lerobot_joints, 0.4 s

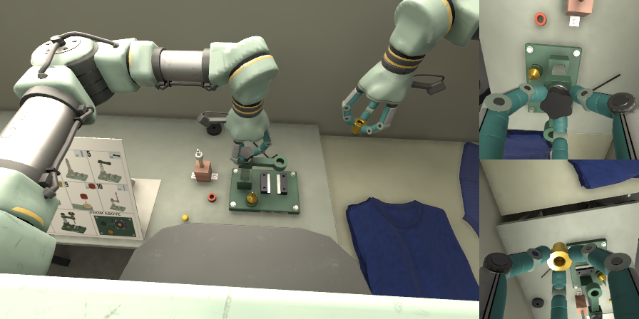R joints 111 48 -113 105 -107 95 65, 486 -267 254, 0 0 -100, -77 64 0, 24, tips 0 -20 146, 18 10 146, -17 10 146. L joints 86 15 -89 107 -131 112 89, 427 5 191, 0 1 -100, 83 56 0, 29, tips 0 21 146, 19 -12 146, -21 -10 146. Torso joints 486. Base. Head 3 56. Camera 99 2 649, 55 3 -83, 5 -100 0
{"right_j1.pos": 111.4, "right_j2.pos": 48.0, "right_j3.pos": -113.4, "right_j4.pos": 105.4, "right_j5.pos": -107.0, "right_j6.pos": 94.9, "right_j7.pos": 64.9, "right_grip.pos": 17, "right_thumb_x.pos": 0.0, "right_thumb_y.pos": -19.8, "right_thumb_z.pos": 145.8, "right_index_x.pos": 17.9, "right_index_y.pos": 10.3, "right_index_z.pos": 145.6, "right_middle_x.pos": -16.7, "right_middle_y.pos": 9.6, "right_middle_z.pos": 146.4, "left_j1.pos": 85.7, "left_j2.pos": 15.2, "left_j3.pos": -88.6, "left_j4.pos": 107.2, "left_j5.pos": -130.9, "left_j6.pos": 112.0, "left_j7.pos": 89.3, "left_grip.pos": 21, "left_thumb_x.pos": 0.0, "left_thumb_y.pos": 21.5, "left_thumb_z.pos": 145.9, "left_index_x.pos": 19.3, "left_index_y.pos": -12.3, "left_index_z.pos": 145.6, "left_middle_x.pos": -21.0, "left_middle_y.pos": -10.3, "left_middle_z.pos": 145.8, "t1.pos": 486.1, "forward.pos": 0.0, "left.pos": 0.0, "turn_left.pos": 0.0, "pan.pos": 2.9, "tilt.pos": 56.1}

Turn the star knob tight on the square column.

{"right_j1.pos": 111.4, "right_j2.pos": 48.0, "right_j3.pos": -113.4, "right_j4.pos": 105.7, "right_j5.pos": -107.1, "right_j6.pos": 94.8, "right_j7.pos": 65.2, "right_grip.pos": 6, "right_thumb_x.pos": 0.0, "right_thumb_y.pos": -8.0, "right_thumb_z.pos": 140.2, "right_index_x.pos": 4.9, "right_index_y.pos": 2.3, "right_index_z.pos": 139.6, "right_middle_x.pos": -1.7, "right_middle_y.pos": 0.6, "right_middle_z.pos": 138.4, "left_j1.pos": 91.6, "left_j2.pos": 15.2, "left_j3.pos": -95.9, "left_j4.pos": 107.9, "left_j5.pos": -122.5, "left_j6.pos": 101.7, "left_j7.pos": 35.0, "left_grip.pos": 10, "left_thumb_x.pos": 0.0, "left_thumb_y.pos": -3.4, "left_thumb_z.pos": 132.5, "left_index_x.pos": -8.9, "left_index_y.pos": 6.6, "left_index_z.pos": 126.5, "left_middle_x.pos": 9.8, "left_middle_y.pos": 4.0, "left_middle_z.pos": 126.8, "t1.pos": 487.3, "forward.pos": -0.1, "left.pos": 0.0, "turn_left.pos": 0.0, "pan.pos": 2.9, "tilt.pos": 56.1}
